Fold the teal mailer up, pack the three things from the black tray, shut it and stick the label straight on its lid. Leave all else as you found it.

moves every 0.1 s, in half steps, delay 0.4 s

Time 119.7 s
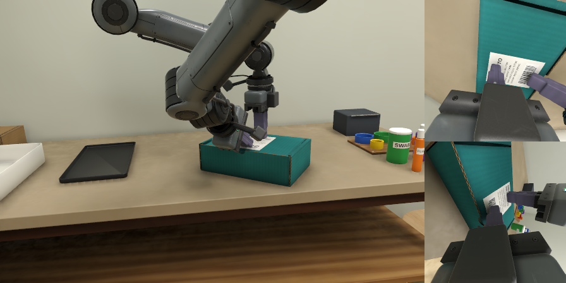C516 R520557449545555570530417547000e521476349 L531559466503600506446506416000e446476449

R506438432498500501540 L456452516500500500540
R525438427500500500540 L440454529500500500540
R529438420500500500540 L429460534500500500540
R527442423500500500540 L426464533500500500530
R518462453500500500535 L426464533
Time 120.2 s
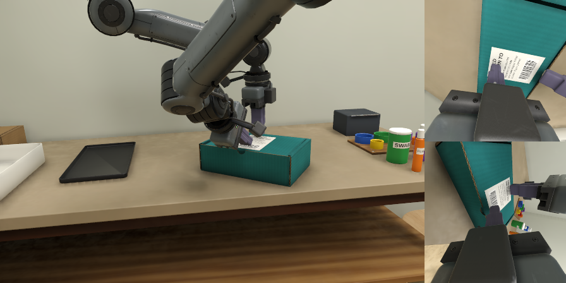C516 R519553442544557569530418549000e523475342 L529555467504600506446507416002e443477448

L427464535
L428464536
L432466531
L459480517
R502500499
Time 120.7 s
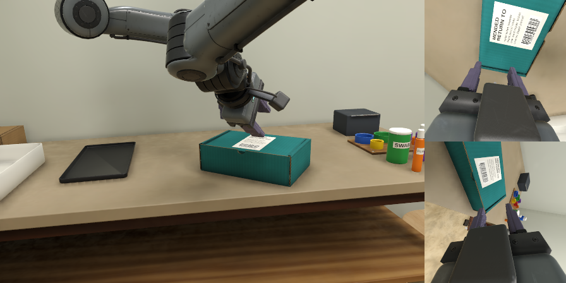C516 R525538424543558569531419549053e534468322 L510543475504600506446507416061e430478437

hold
hold
hold
L500500500
hold
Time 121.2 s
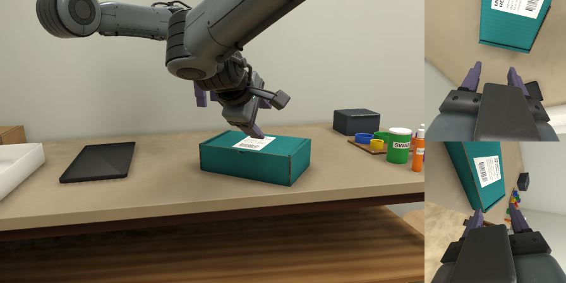C516 R525538424544558569531418549059e534468321 L497537482504600506446507416061e430479425

hold
hold
hold
hold
hold
